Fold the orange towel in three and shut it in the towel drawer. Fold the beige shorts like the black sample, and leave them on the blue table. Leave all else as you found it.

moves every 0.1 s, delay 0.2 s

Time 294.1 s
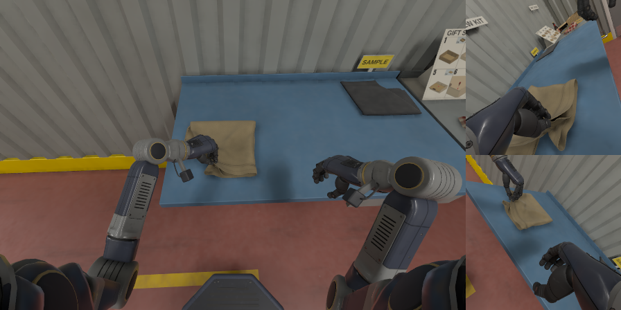C553 R563623317500600500459500591035t515522624i521571625m504571625r488572621l473574609e563632251 L482640353524595519426530440000t514462625i521451625m503451626r487453622l472451609e432629263 E500553

L493503493508500490500
L493504494508500490500
L493504494508500491500
L494505494508500491500
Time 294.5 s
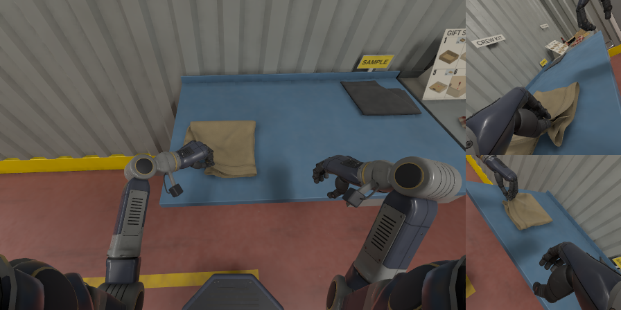C553 R563623318500600500459500591035t515522624i521571625m504571625r488572621l473574609e563632251 L480641350538588530432548445000t514462625i521451625m503451626r487453622l472451609e438632251 E500553

L494505494507500492500
L495505494506500492500
L495505495506500493500
L496505495505501494500
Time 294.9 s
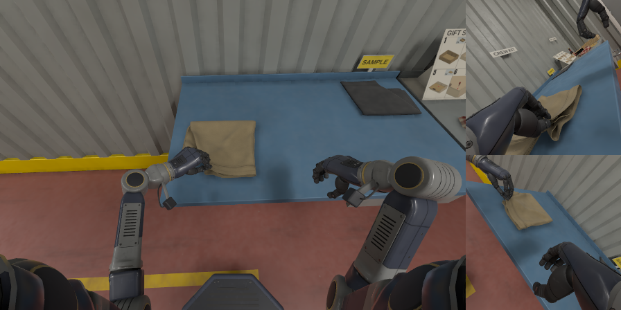C553 R563623318500600500459500591035t515522624i521571625m504571625r488572621l473574609e563632251 L477643349548578540439563451000t514462625i521451625m503451627r487453622l472451609e444633244 E500553

L496504496505500495500
L497503497504500495500
L498502497503500496500
L498501498
